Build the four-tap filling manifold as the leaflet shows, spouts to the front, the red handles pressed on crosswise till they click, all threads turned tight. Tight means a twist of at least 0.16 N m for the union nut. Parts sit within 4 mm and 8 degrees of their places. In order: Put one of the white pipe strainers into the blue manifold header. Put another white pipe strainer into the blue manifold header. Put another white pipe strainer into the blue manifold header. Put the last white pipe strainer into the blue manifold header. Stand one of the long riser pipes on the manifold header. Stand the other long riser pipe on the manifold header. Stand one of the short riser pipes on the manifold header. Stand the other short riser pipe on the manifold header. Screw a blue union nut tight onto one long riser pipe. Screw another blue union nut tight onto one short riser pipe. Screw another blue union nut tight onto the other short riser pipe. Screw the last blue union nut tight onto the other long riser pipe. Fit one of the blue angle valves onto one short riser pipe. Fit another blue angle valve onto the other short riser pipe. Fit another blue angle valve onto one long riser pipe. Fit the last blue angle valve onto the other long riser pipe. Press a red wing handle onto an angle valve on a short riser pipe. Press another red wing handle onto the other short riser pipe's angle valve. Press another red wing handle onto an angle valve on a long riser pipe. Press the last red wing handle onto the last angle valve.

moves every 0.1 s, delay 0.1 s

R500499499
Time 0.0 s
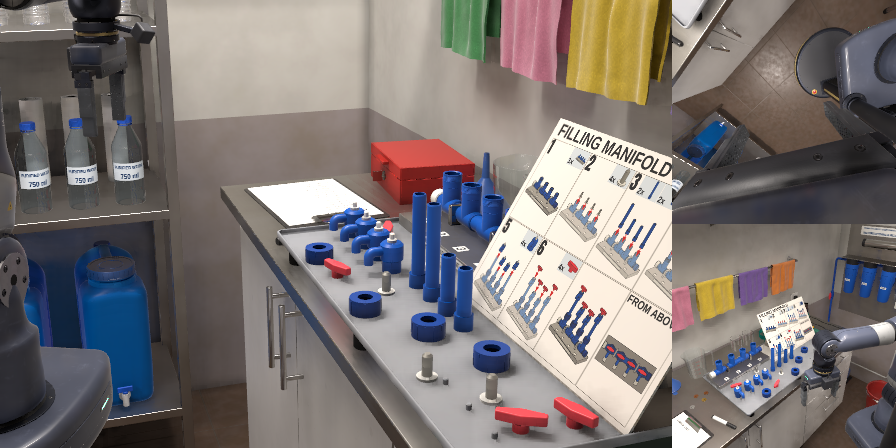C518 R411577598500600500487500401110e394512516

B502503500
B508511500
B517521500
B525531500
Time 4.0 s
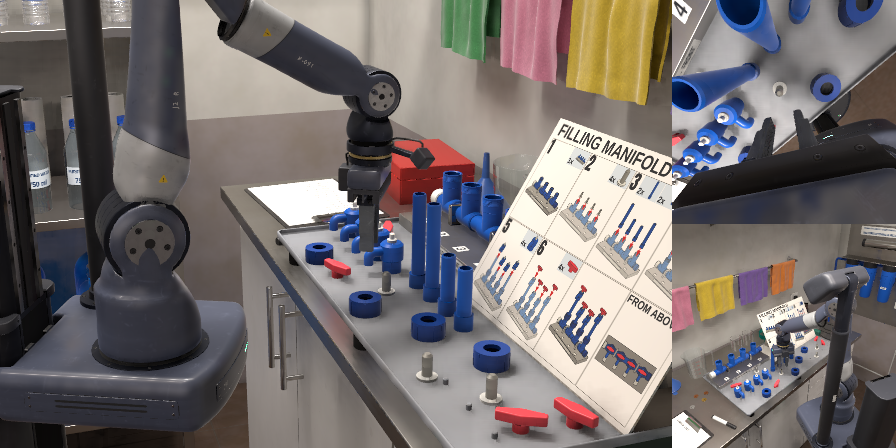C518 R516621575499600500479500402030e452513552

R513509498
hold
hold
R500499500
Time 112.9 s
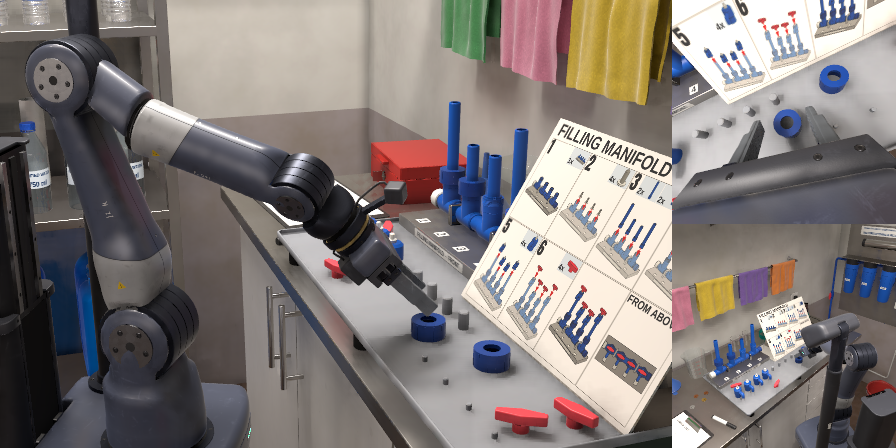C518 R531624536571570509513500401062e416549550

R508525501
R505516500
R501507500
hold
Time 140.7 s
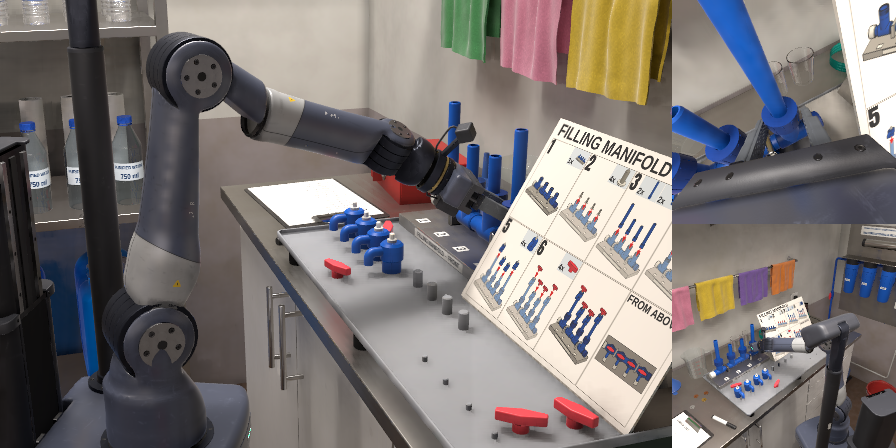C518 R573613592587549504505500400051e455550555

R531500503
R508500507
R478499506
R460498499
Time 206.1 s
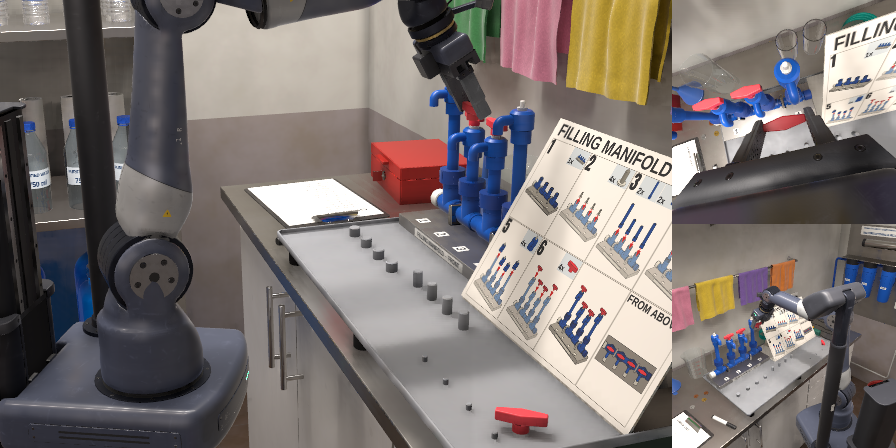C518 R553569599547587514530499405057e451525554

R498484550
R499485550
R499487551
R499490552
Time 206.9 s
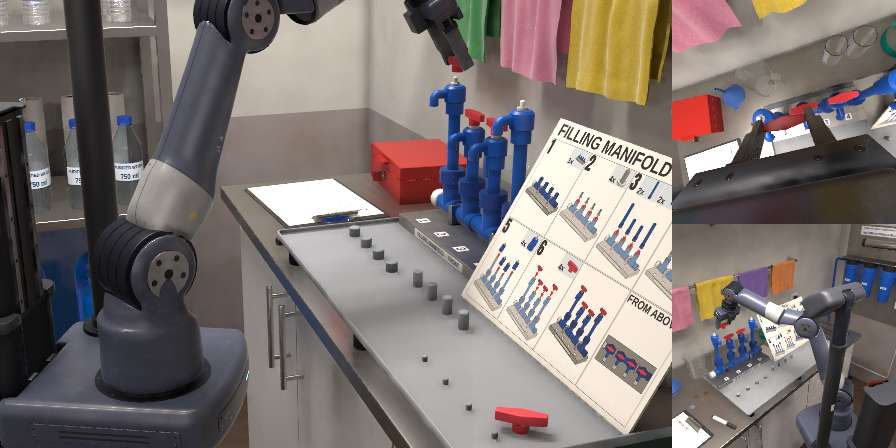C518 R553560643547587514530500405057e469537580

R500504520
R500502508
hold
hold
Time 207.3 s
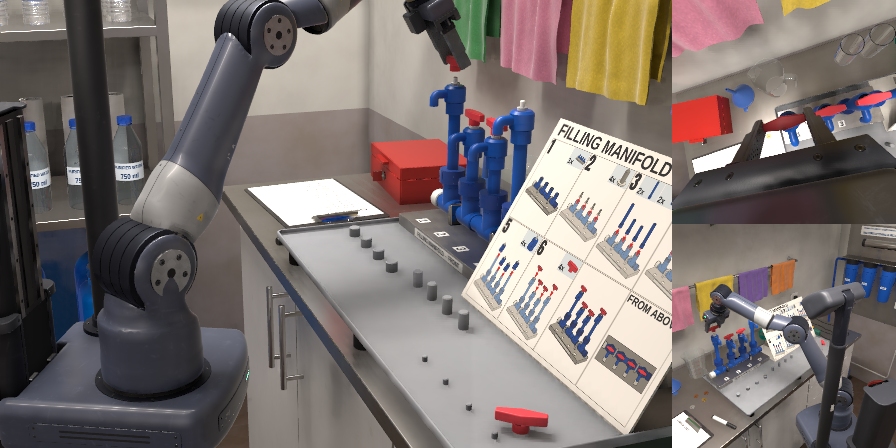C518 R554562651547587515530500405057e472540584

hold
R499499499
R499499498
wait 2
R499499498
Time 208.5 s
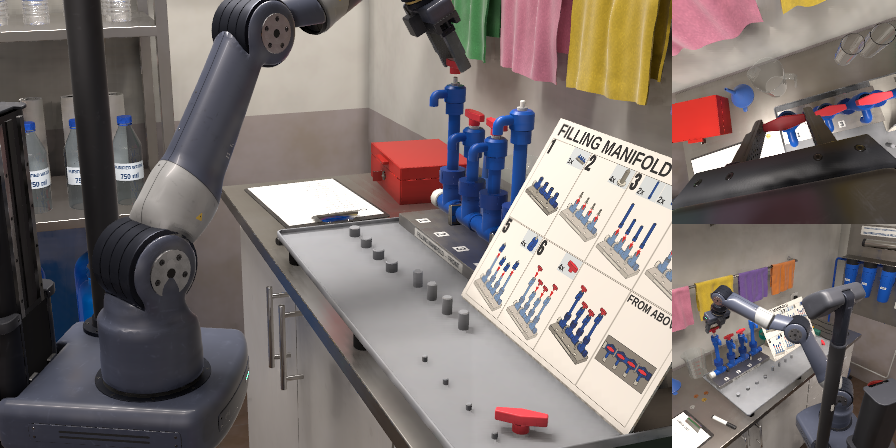C518 R554564650548586515530500405057e470539583

R501506499
R499508499
R499507499
R499507499
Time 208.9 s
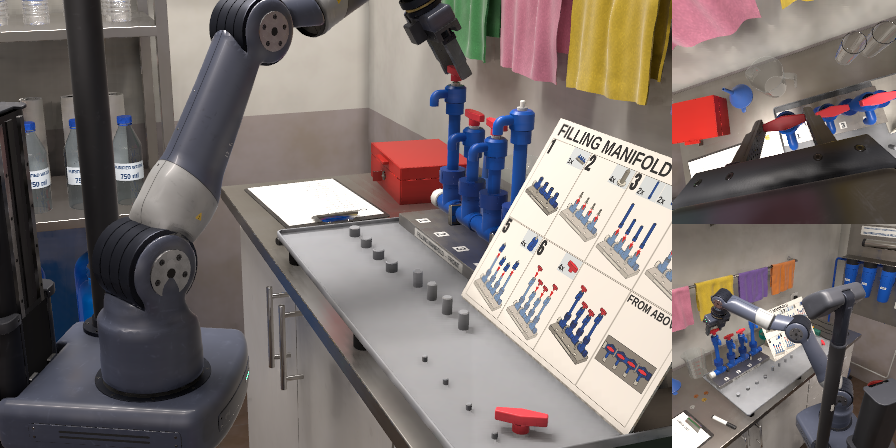C518 R554566650548586515530500405057e470538582

R500509499
R500511499
R500512500
R501512500
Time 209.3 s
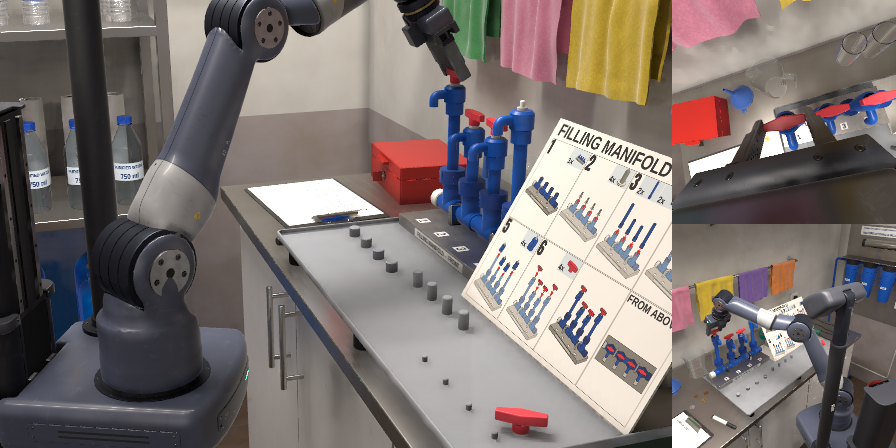C518 R554567650549585516530500405057e469538581

R501508500
R501503500
R500499500
R500495499
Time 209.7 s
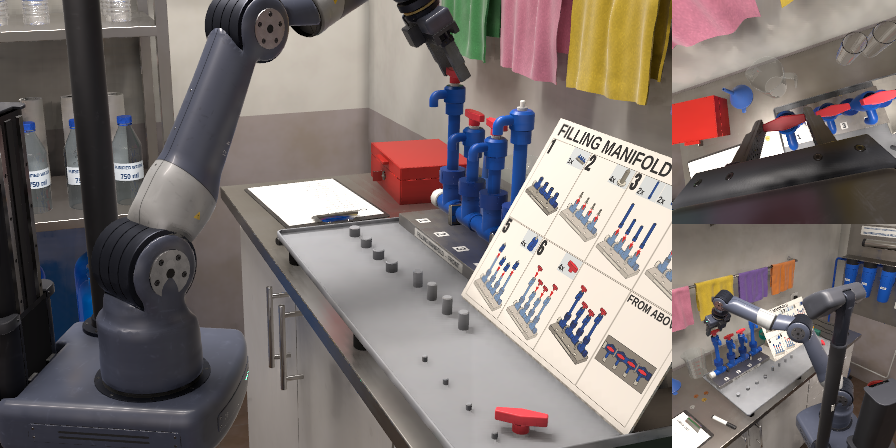C518 R554567650549586515530500405057e470539582

hold
R499496498
hold
hold
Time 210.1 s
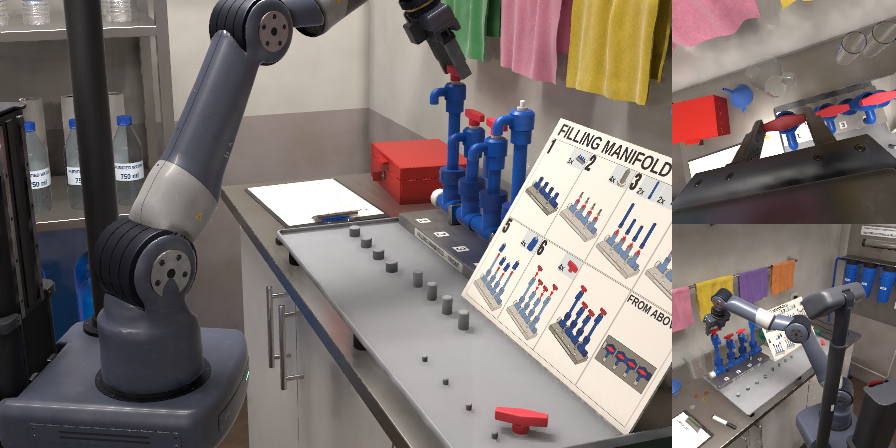C518 R554565650548586515530500405057e470539583

R499501499500500500513
R499503499
hold
R498498498
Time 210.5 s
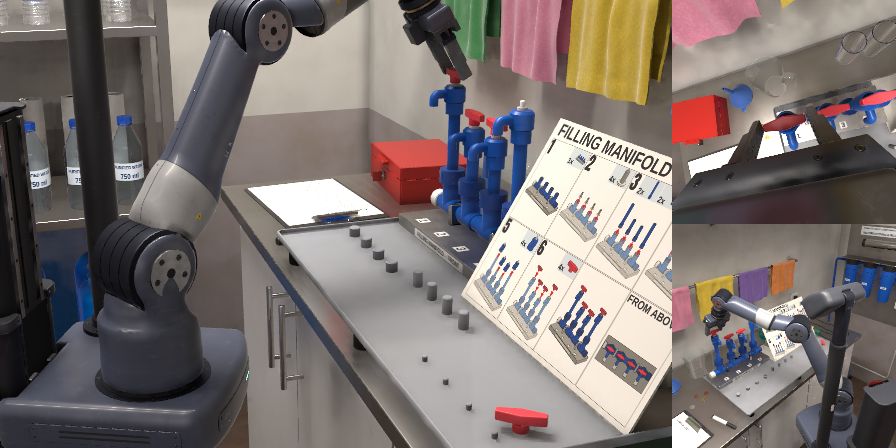C518 R554566650548587515530500405070e470539583

R494489497
R490481492
R489487476500496501500
R491500459499492501500
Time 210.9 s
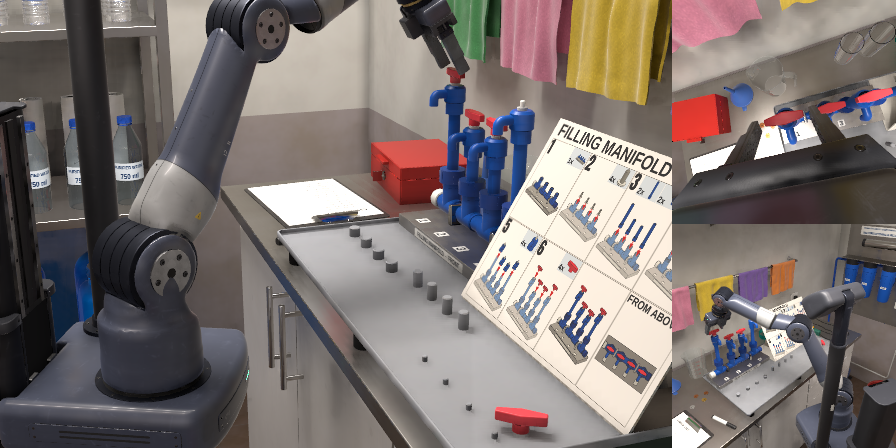C518 R551561648548587515531500405070e467535578

R494508450499490501500
R495513448499489502500
R496515450499488503500
R496515450499487503500
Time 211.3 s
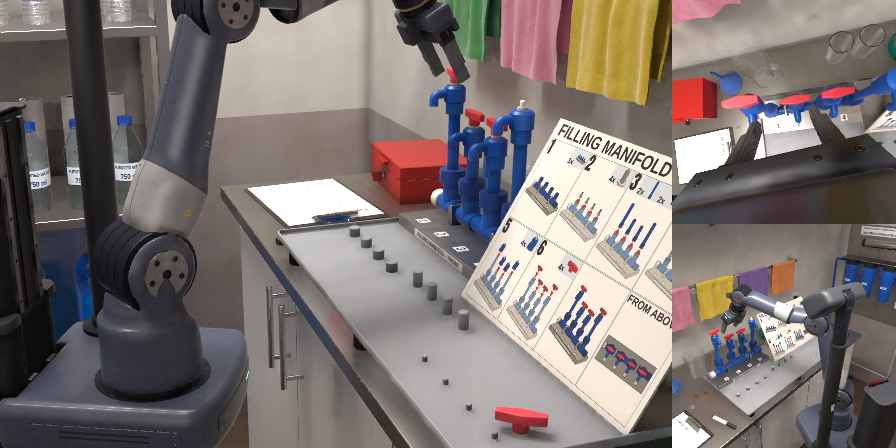C518 R549566627543588521545499411070e457527562

R497516450499487502500
R497516449498487502500
R497517450498486502500
R497517450498486502500
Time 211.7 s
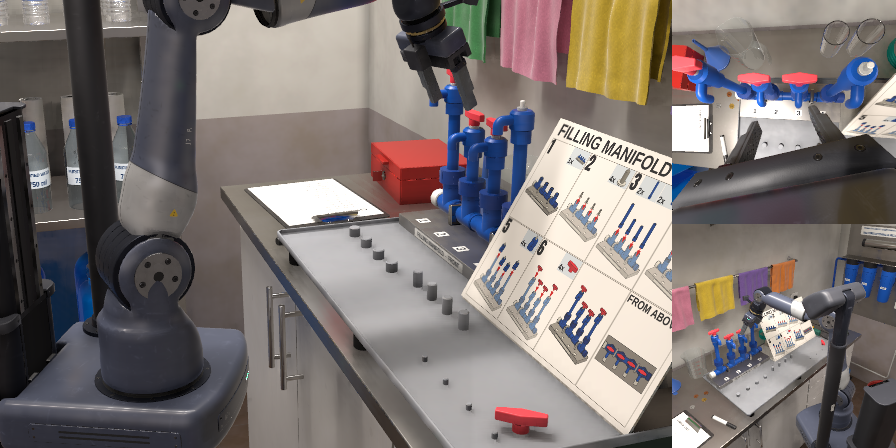C518 R547573606535590527563500422070e450524552

R498518450498486502500
R498518450497486502500
R498519449497485502500
R498519450498486502500
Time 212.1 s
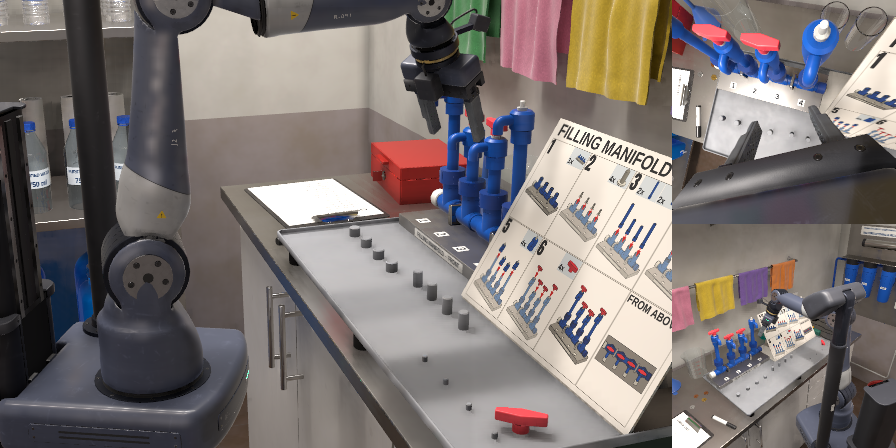C518 R546581584526591531578500437070e449524548

R499519450498487502500
R499518450497487501500
R500519449497487501500
R500520450497488501500
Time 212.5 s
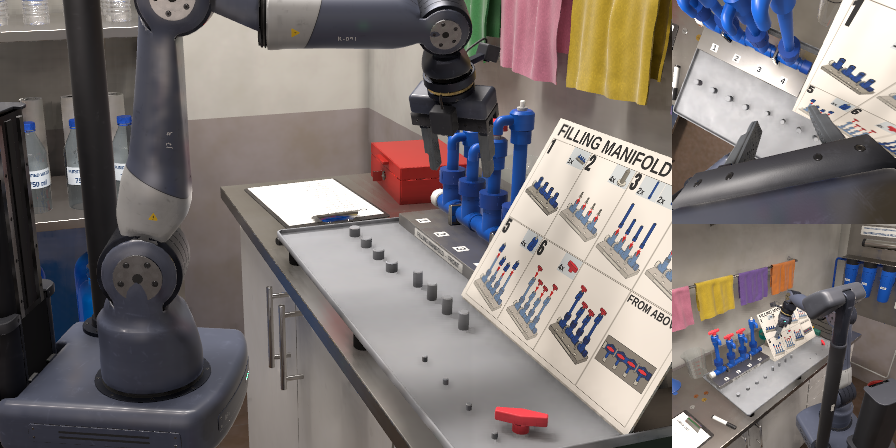C518 R546589563517593533589500454070e453524544

R501520449497489501500
R501519450498491500500
R502518451499494500500
R502519450
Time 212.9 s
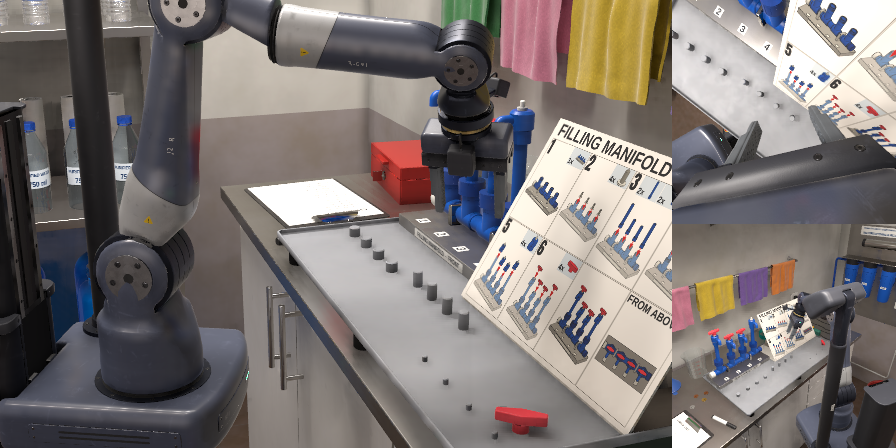C518 R546598541511594533595500468070e460526539

R503520450
R503519450
R504519450
R504519451
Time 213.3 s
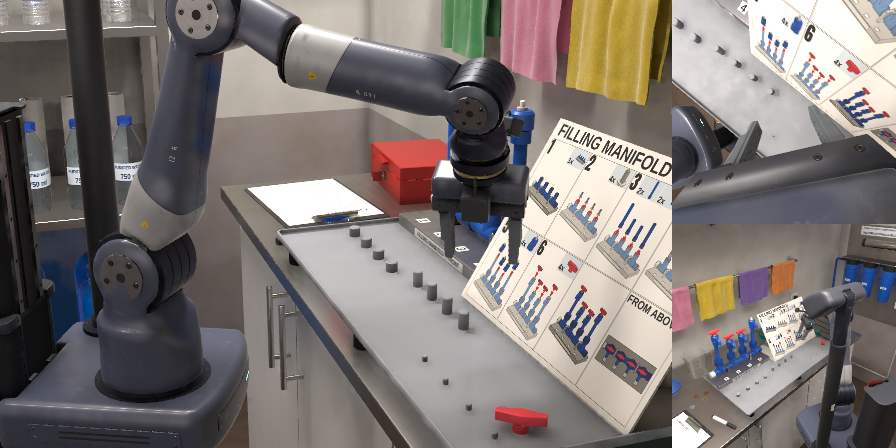C518 R547606519510594533595500470070e467530530

R504520450
R504519451
R504519451
R505520451
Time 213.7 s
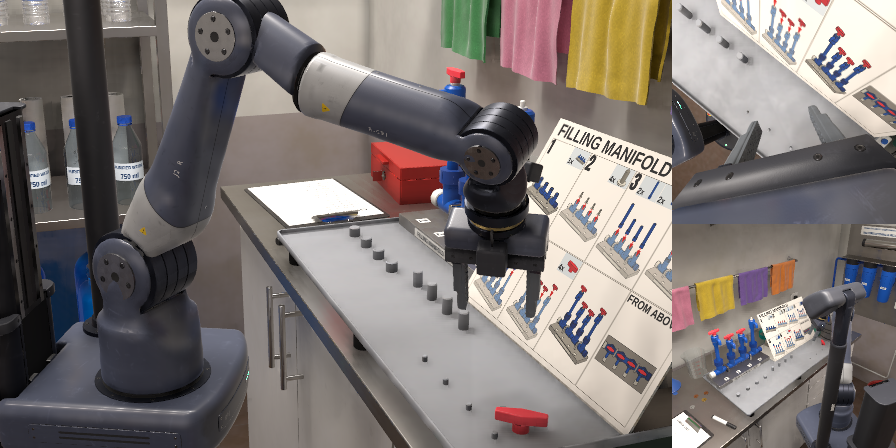C518 R549615498510594533595500470070e475536519

R505520455
R504520458
R503517467
R502514476
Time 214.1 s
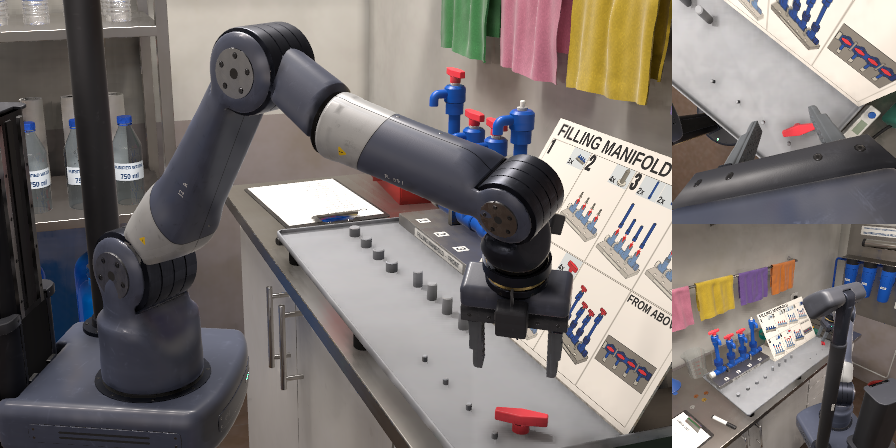C518 R551624479510594533595500470070e481545508

R501508487
hold
hold
hold
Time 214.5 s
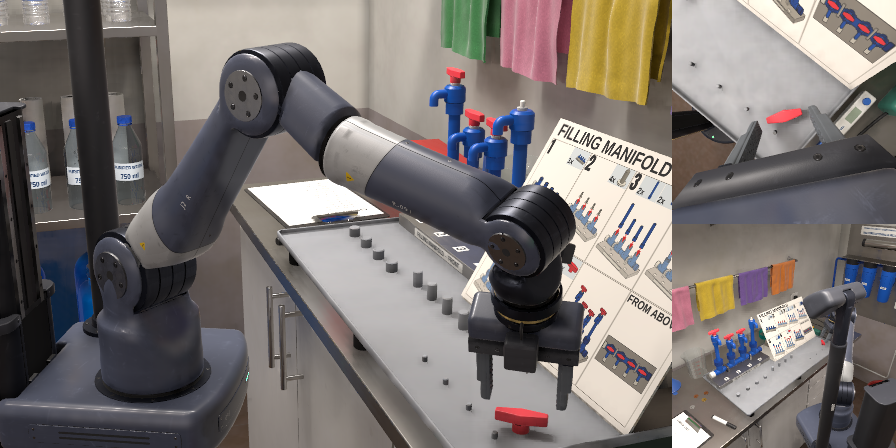C518 R551627474510594533595500470070e483547506

hold
hold
R499500501
R499500502
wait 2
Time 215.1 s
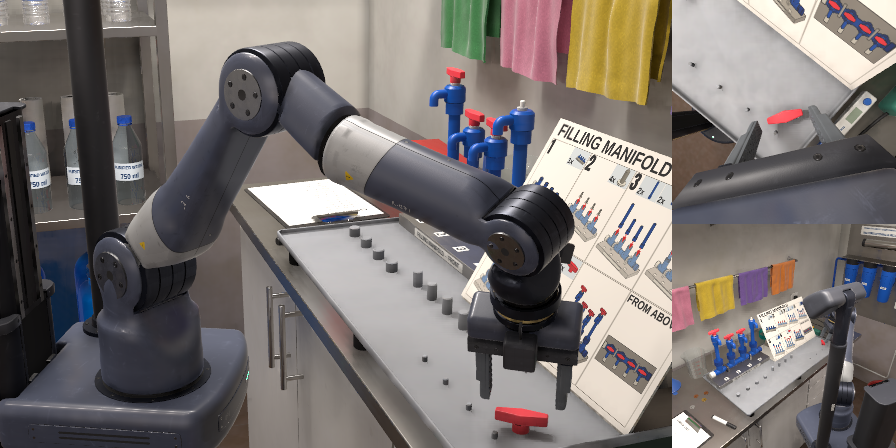C518 R551627474510594533595500469070e483547506

hold
R500510502
R500520503
R500520503
R499512501
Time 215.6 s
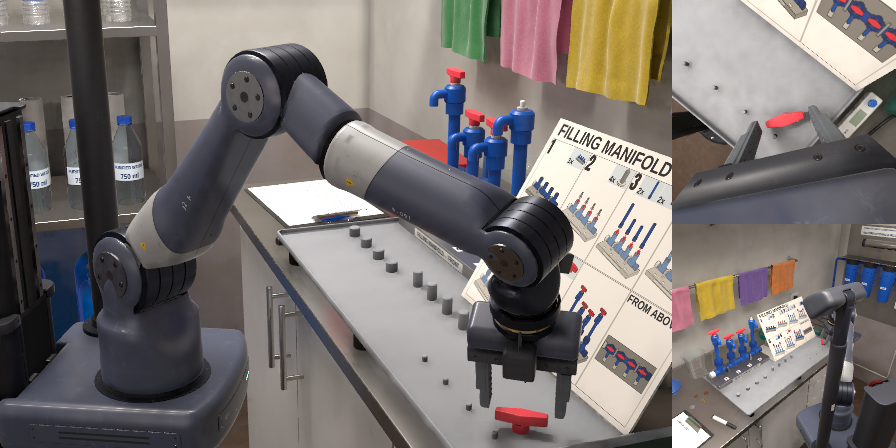C518 R552633475510594533595500469070e484548505

R499505501
hold
hold
hold
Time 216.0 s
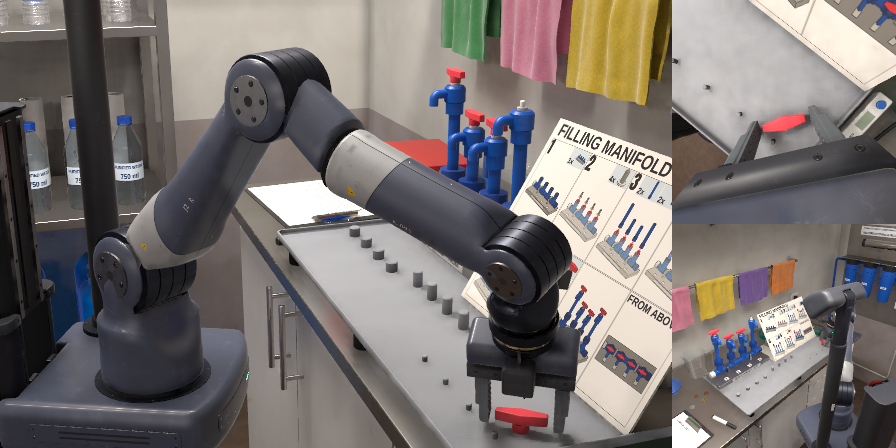C518 R552635475510594533595500469070e484549505

R499500500500500500460
R499500500500500500460
R499499500500500500460
R499499500500500500460
R499499500499500500490
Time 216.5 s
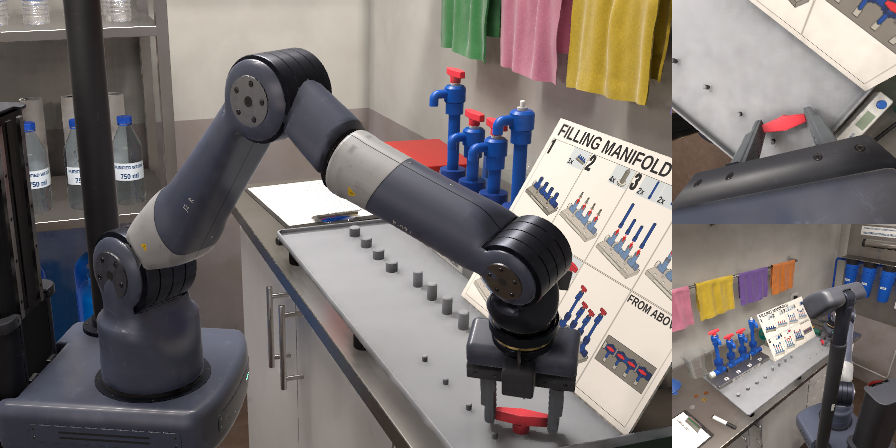C518 R552635475510594533595500469057e484549505

R499499501499500500490
R500494501500500499490
R500487500
R500477508
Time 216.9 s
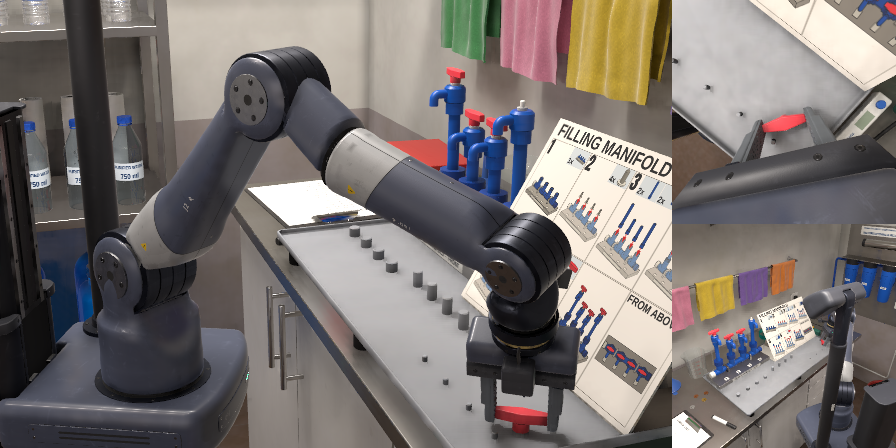C518 R552634475511594532595500469057e483548506

R503469524
R505465536
R505465541
R505467541
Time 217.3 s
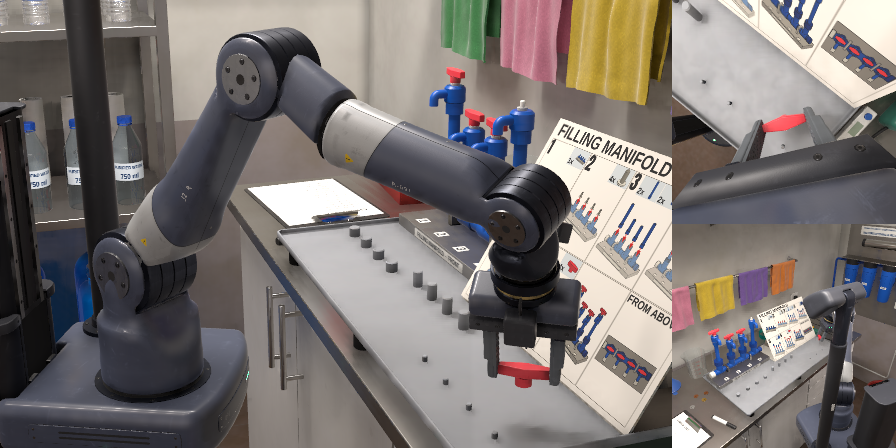C518 R554620486511594532595499469057e480541515

R505467542
R506467543
R506468542501501501500
R506468542501504500500
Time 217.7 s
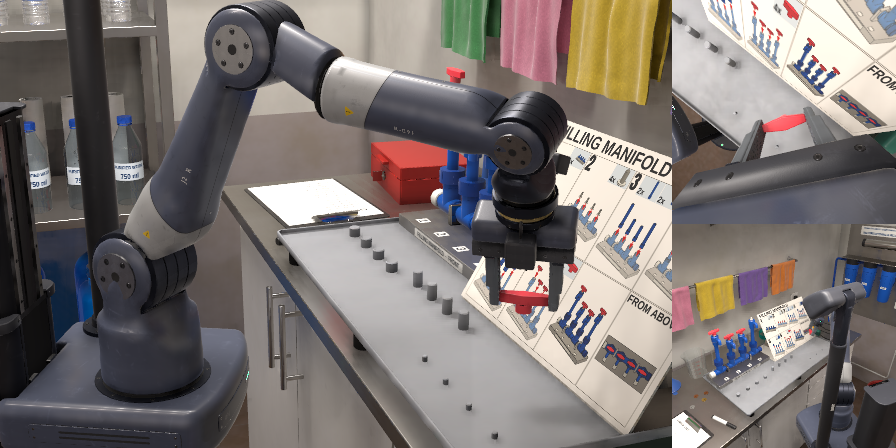C518 R557606504511594532595499469057e476535525

R506468542501508500500
R506468542500511500500
R506470541500513500500
R507470542501514500500
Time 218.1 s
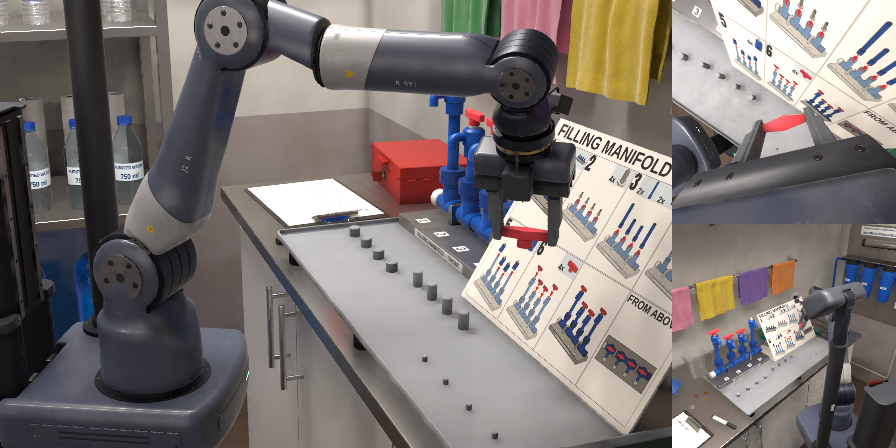C518 R560593523515594530590500457057e471531533

R507469543501515500500
R506470542500516500500
R506470542500516499500
R507471542500516499500
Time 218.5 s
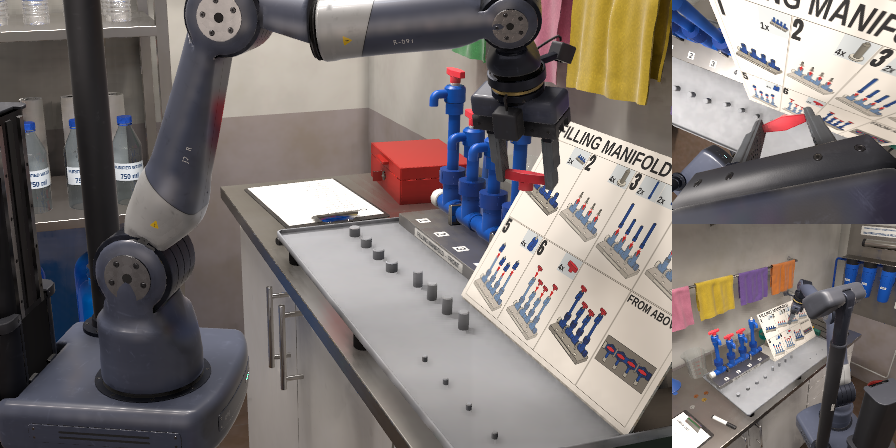C518 R563580541521594526578500437057e467529540

R507472543500517500500
R507474545501517500500
R506476545501516500500
R506478546500515500500
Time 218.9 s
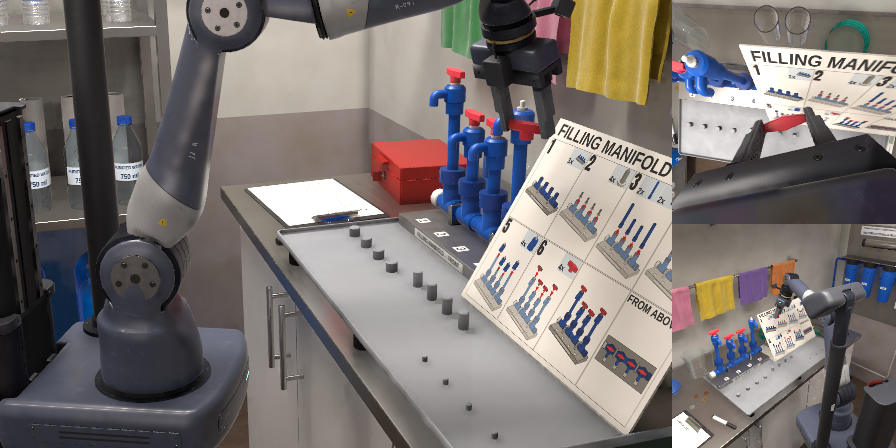C518 R567568560528594520559499420057e468529547

R506481547500515500500
R507486547501514500500
R506490547501513500500
R505496541500511499500
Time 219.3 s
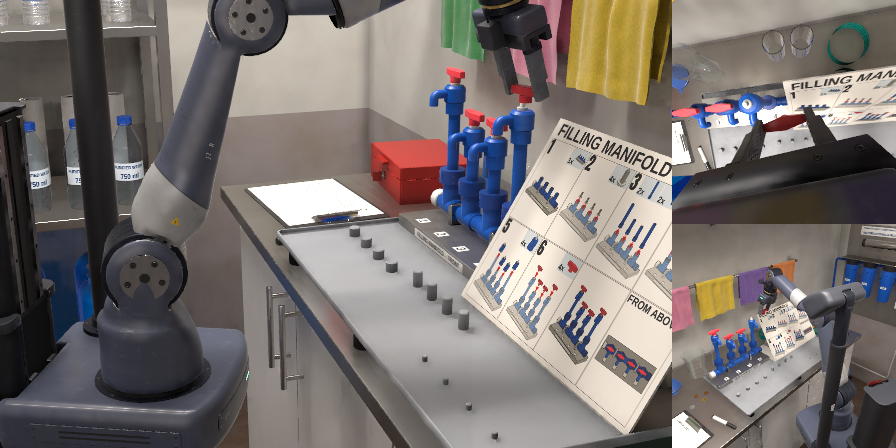C518 R570561581531594513540500409057e475533556

R504502533500508499500
R502504520501505500500
R500502507
hold
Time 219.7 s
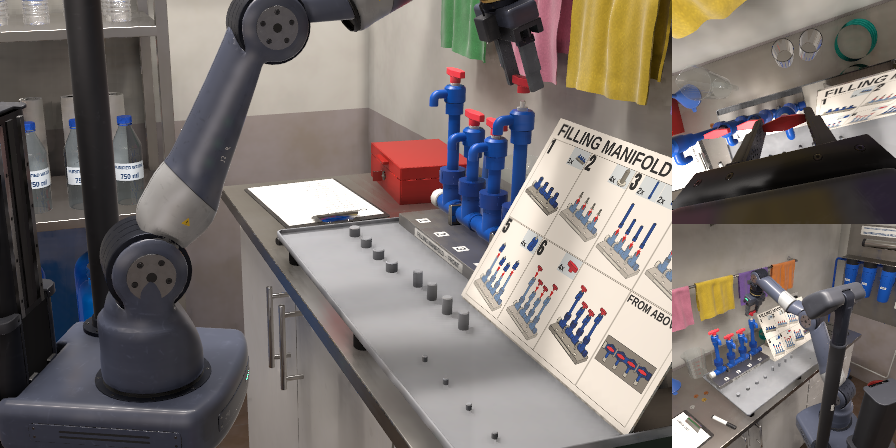C518 R572562594533594510530500405057e478535561

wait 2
R499499499
R499499498
hold
R499499498
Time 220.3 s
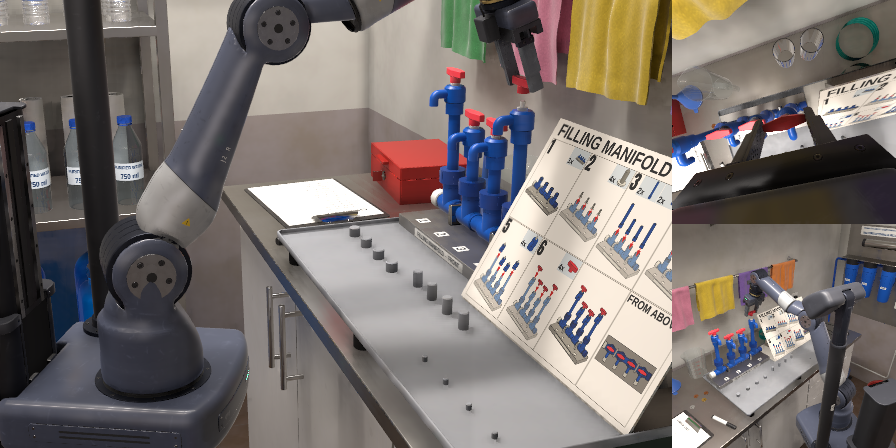C518 R572562593533594510530500405057e478535560

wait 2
R498503498500501499500
R497507498
R498507499
R501505500
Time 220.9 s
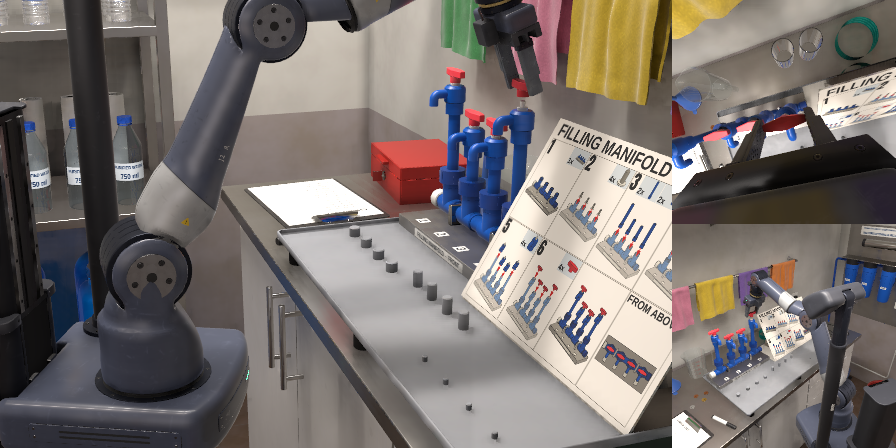C518 R572564593533594510530500404057e476534560

R501506499
R499508499
R498508499
R498507499
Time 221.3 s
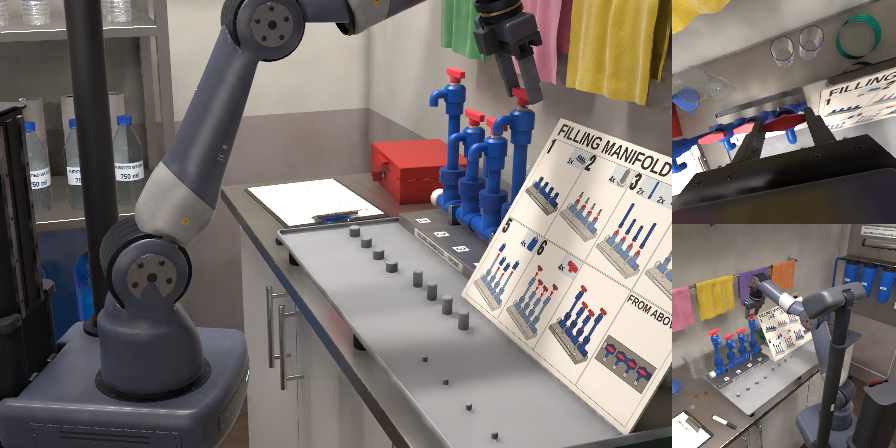C518 R572567593534594510530500404057e475534560

R499509499
R500511499
R501512499
R501512499
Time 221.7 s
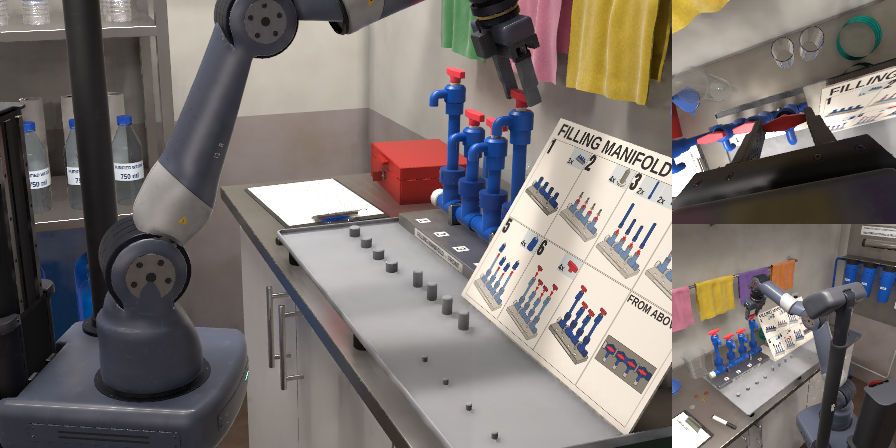C518 R572567593535593511530500404057e474533559

R501507499
R500503499
R500499499
R500495499
